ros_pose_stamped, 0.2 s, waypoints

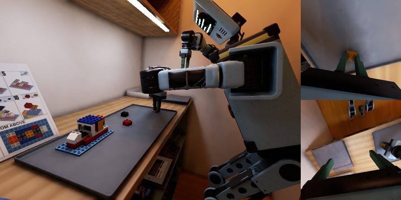R 401 -201 1125, -1 0 -100, 0 100 0, 110. L 489 44 863, 0 0 -100, 91 -42 0, 25. Camera 115 890 1125, 43 -87 -22, -89 -46 6
right_pose: {position: {x: 0.4014, y: -0.2011, z: 1.1255}, orientation: {x: 0.000, y: -1.000, z: 0.000, w: 0.004}}
right_gripper: {position: 0.1100}
left_pose: {position: {x: 0.4889, y: 0.0437, z: 0.8628}, orientation: {x: -0.844, y: -0.536, z: 0.000, w: 0.000}}
left_gripper: {position: 0.0247}

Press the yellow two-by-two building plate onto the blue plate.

right_pose: {position: {x: 0.4013, y: -0.2010, z: 1.1253}, orientation: {x: 0.000, y: -1.000, z: 0.000, w: 0.004}}
left_pose: {position: {x: 0.4906, y: 0.0550, z: 0.8848}, orientation: {x: -0.839, y: -0.544, z: 0.000, w: 0.000}}
left_gripper: {position: 0.0147}
